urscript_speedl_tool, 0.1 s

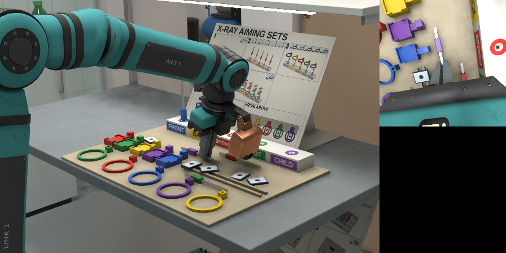R 14 518 1404, -22 95 24, 75 0 66, 4. Camera 545, -1 31 95, 100 4 0

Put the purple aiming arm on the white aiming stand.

speedl(in_tool([-0.026, 0.011, -0.075, 0.05, -0.45, -0.03]), a=5)
rq_move(255)
